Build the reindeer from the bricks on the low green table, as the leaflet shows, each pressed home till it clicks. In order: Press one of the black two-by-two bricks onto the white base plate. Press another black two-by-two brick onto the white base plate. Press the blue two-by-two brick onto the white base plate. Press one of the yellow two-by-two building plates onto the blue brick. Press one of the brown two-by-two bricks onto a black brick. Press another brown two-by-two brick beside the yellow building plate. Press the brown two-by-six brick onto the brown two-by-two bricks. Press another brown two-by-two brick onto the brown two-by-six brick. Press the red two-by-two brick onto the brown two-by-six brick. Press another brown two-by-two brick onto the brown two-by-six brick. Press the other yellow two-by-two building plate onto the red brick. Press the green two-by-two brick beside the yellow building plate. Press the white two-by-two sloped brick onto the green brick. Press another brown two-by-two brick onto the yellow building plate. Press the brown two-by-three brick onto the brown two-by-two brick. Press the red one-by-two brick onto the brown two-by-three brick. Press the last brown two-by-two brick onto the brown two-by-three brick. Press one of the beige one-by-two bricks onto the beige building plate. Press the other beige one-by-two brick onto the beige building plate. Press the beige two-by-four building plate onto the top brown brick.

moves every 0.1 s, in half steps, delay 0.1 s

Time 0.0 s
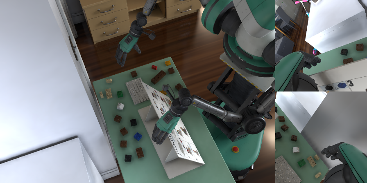C557 R465821506499600500422499437096t515488623i521606624m504606625r487607622l472604602e531713554 L503830407500600501578500562096t515512623i521394624m504394625r487393622l472396602e599818409

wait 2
R496498499498500502500
R488496496493502505500
R479492494489502508500
R473490493486504510500
R467490492484504514500
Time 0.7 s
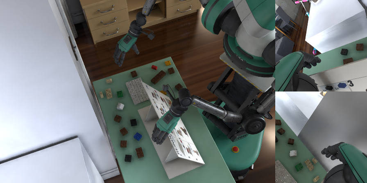C557 R462820505495600494421493439096t515488623i521606624m504606625r487607622l472604602e531715557 L503830407500600501578500562096t515512623i521394624m504394625r487393622l472396602e599818409

R461490492481506515500
R455490489477508516500e492564560
R452494486477510516500e490576561
R452498484477512516500e488588559
R453504478479512517500e486596550
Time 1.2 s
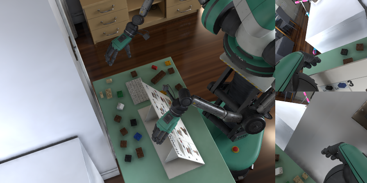C557 R450818502481596478420472447096t515488623i521606624m504606625r487607622l472604602e529728570 L503830407500600501578500562096t515512623i521394624m504394625r487393622l472396602e599818409

R456508470479512515500e483606540
R460516461480512511500e479614527
R466522448483510507500e474622512
R472526435485508504500e472618497
R481526420490506500500e470616483
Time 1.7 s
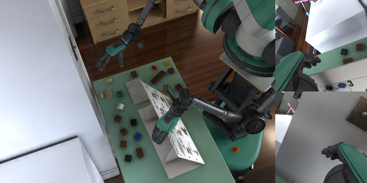C557 R439822492470589464418457461096t515488623i521606624m504606625r487607622l472604602e524755579 L503830407500600501578500562096t515512623i521394624m504394625r487393622l472396602e599818409

R491530409493504495500e467612464
R499520398499502494500e466598450
R511524398508502487500e462584435
R522522406517500483500e463560431
R529514422524498480500e465538431
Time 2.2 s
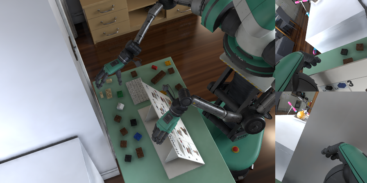C557 R439829468476591465414463464096t515488623i521606624m504606625r487607622l472604602e516781569 L503830407500600501578500562096t515512623i521394624m504394625r487393622l472396602e599818409

R536508443530496481500e470520438
R541502460532496481500e472506447
R541498472529494483500e477496456
R538496480527492484500e480494462
R533494487522492487500e485492469
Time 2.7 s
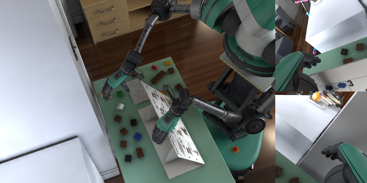C557 R449831457493599488412489454096t515488623i521606624m504606625r487607622l472604602e508786554 L503830407500600501578500562096t515512623i521394624m504394625r487393622l472396602e599818409

R526494492518494491500e488494476
R517494497513496494500e492494485
R509496497
hold
hold
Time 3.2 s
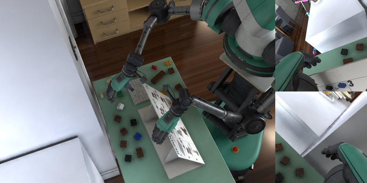C557 R454829455500600500413500450096t515488623i521606624m504606625r487607622l472604602e505785548 L503830407500600501578500562096t515512623i521394624m504394625r487393622l472396602e599818409

hold
L500478500e494488487
L500456500e487472469
L500428500e480450452
L505416497e481434442
L523420471e504434426
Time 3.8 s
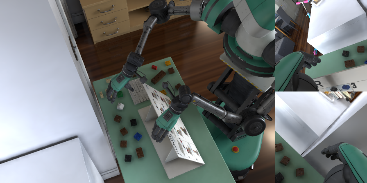C557 R454830455500600500413500450096t515488623i521606624m504606625r487607622l472604602e505785548 L503822407500600501578500562096t515512623i521394624m504394625r487393622l472396602e597813403

L546440445e534446416
R502500500 L563462423e557470424
L571474414e566490442
L571482412e571502453
L569484414
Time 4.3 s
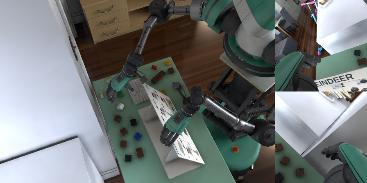C557 R454829455500600500413500450096t515488623i521606624m504606625r487607622l472604602e505784548 L515808393500600500578500562096t515512623i521394624m504394625r487393622l472396602e605802386

L563486423
L556488432
L543490448
L531492462
L515496480
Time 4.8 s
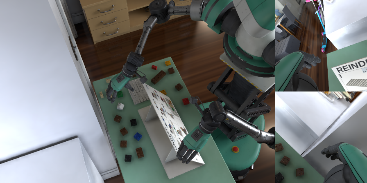C557 R454829455500600500413500450096t515488623i521606624m504606625r487607622l472604602e505785548 L529805376500600501578500562096t515512623i521394624m504394625r487393622l472396602e620802378

L505498493
hold
hold
B499498505
B496491518
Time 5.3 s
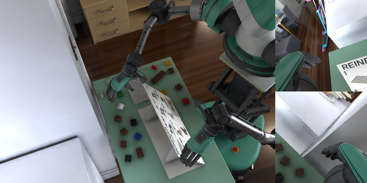C557 R454829455500600500413500450096t515488623i521606624m504606625r487607622l472604602e505785548 L532805372500600501578500562096t515512623i521394624m504394625r487393622l472396602e622802377

B493482536
B490473552
B489468562
B488466564
B489469559
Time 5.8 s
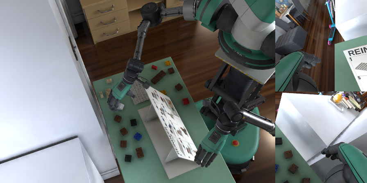C557 R457829442500600500422499437096t515488623i521606624m504606625r487607622l472604602e495785543 L546804372500600501568500574096t515512623i521394624m504394625r487393622l472396602e633802389

B491476547
B495486530
hold
hold
hold
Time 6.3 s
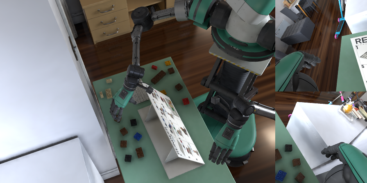C557 R460829433500600499430500428096t515488623i521606624m504606625r487607622l472604602e484785536 L557804374500600500558500581096t515512623i521394624m504394625r487393622l472396602e643802403

hold
hold
hold
R500498500 L500502500
L501508498e497510501
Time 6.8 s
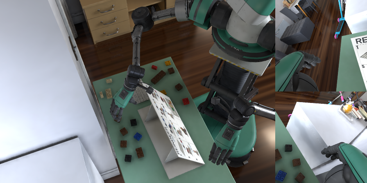C557 R460829433500600500430500429096t515488623i521606624m504606625r487607622l472604602e484785536 L557805374500600501559500581096t515512623i521394624m504394625r487393622l472396602e643802403

Re498508499 L501514498e495520502
Re496514500 L500518500e493528501
R499496502e496516500 L500520500e494530499
Re494520499 L500526500e493534497
Re492522498 L500530500e493538497
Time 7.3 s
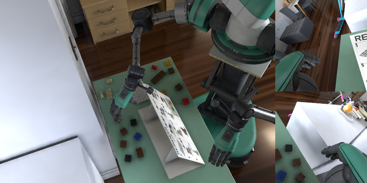C557 R460829433500600500430500428096t515488623i521606624m504606625r487607622l472604602e483787536 L557809373500600501559499581096t515512623i521394624m504394625r487393622l472396602e642807403

R500496500e493526497 L500534500e491544496
Re491528496 L500536500e491548496
Re489532495 L500540500e490552493
Re489534495 L500542500501500498500e490554493
Re490536493 L500544500e490556493
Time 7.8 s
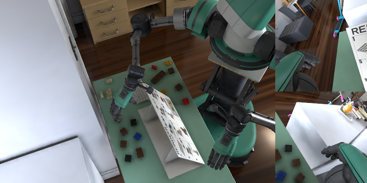C557 R460829433500600500430499429096t515488623i521606624m504606625r487607622l472604602e481794536 L557819373500600501559499581096t515512623i521394624m504394625r487393622l472396602e640819402

Re488534492 L500544500e492556494
Re489536490 L500546500e493558492
R500496500e487538490 L500546500e493558492
Re488538488 L500546500e491560491
Re489540486 L500544500e489560490
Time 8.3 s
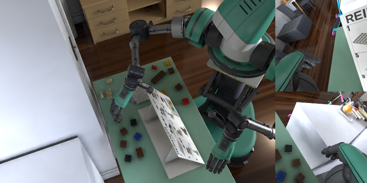C557 R460829433500600500430500428096t515488623i521606624m504606625r487607622l472604602e478803534 L557831373501600501559499581096t515512623i521394624m504394625r487393622l472396602e638833400

Re487540485 L500542500e489558490
R500498500e488540483 L501540503e489556490
Re488538483 L501538503e487556489
R500500500e486540482 L500534500e484554488
Re487538480 L500532500e483552485
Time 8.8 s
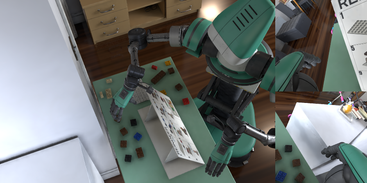C557 R460829433500600499430499428096t515488623i521606624m504606625r487607622l472604602e475813530 L557842373500600501559499581096t515512623i521394624m504394625r487393622l472396602e635848398

Re489534481 L500528500e486544489
R500500500e492526485 L502522501e488536492
Re495518488 L502514501499500502500e491526496
R502502501 L501512503e493522496
L499508502e494514499
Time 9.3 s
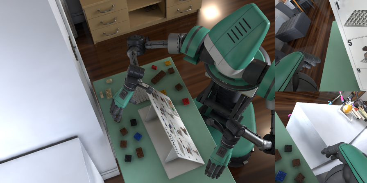C557 R460829433500600500430499428096t515488623i521606624m504606625r487607622l472604602e473821526 L557848373500600501559500581096t515512623i521394624m504394625r487393622l472396602e632858395

L500504500e496508500
hold
R500502500
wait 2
E495494
E474473
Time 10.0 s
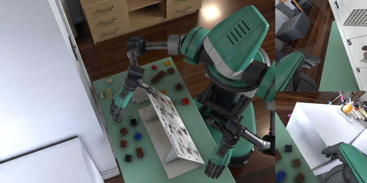C557 R460829433500600500430500428096t515488623i521606624m504606625r487607622l472604602e472822525 L557848373500600501559500581096t515512623i521394624m504394625r487393622l472396602e631860395

E442441
E410410
E393392
E396395
L500500502 E421420
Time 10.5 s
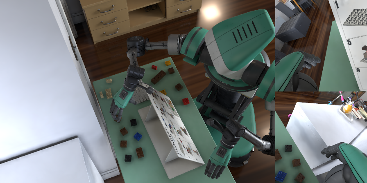C557 R460829433500600500430500428096t515488623i521606624m504606625r487607622l472604602e472822525 L557848373500600501559500581096t515512623i521394624m504394625r487393622l472396602e631860395

hold
hold
hold
hold
hold
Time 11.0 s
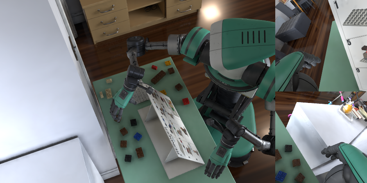C557 R460829433500600500430500428096t515488623i521606624m504606625r487607622l472604602e472822525 L557848374500600501559500581096t515512623i521394624m504394625r487393622l472396602e631860395

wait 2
Rm500499500
Ri498500500m500485500r500492501l500499501
Ri496500500m500453485r500462496l502480507
Ri495500500m501446465r502438471l505448498
Rm502460454r502448450l507439471
Ri498500500m502484466r503476452l505461452
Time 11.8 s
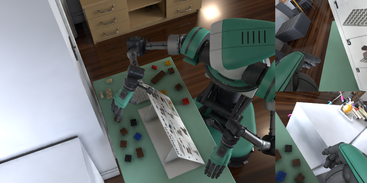C557 R460829433500600500430500428080t515488623i517606624m504560609r487564614l474578609e472822525 L557848374500600501559500581096t515512623i521394624m504394625r487393622l472396602e631860395

Rl502488465
Rl500501484
Rm500500498
R496508498500496500500t500505501i500495501m500500499l500501497
R485524494500492500500t500511502i500489502
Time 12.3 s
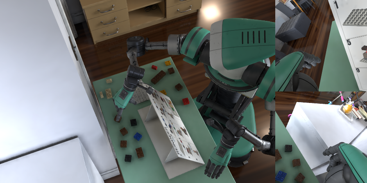C557 R460829433500600500430500428072t515488623i515606624m506544575r490540567l479539561e472822525 L557848374500600501559500581096t515512623i521394624m504394625r487393622l472396602e631860395

R476540479500484500500t500512501i500489501
R471550457500476500500t500512500i500487500
R473560439500470500500t500510500i500489500
R476570432500468500500t500511500i500488500
R486576427498468500500t500512500i500494500
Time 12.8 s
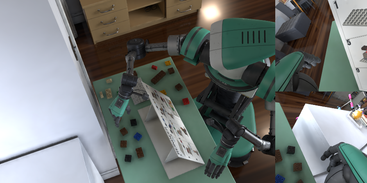C557 R455839425500600500443500418046t515505625i515587625m506544574r490540566l478539560e473826523 L557848374500600501559500581096t515512623i521394624m504394625r487393622l472396602e631860395

R502576423498466500500t500510499i500491499m500500499r500501499l501500499
R513572420498466502500t500499500i500498500m500499500l501500500
R519572419500466502500t500501500i500498500m500500501
R520570423500468500500t501510499i501489499m500500499l500500499
R517564434498470500500t501525495i502475495m500500497r500500497l500500497
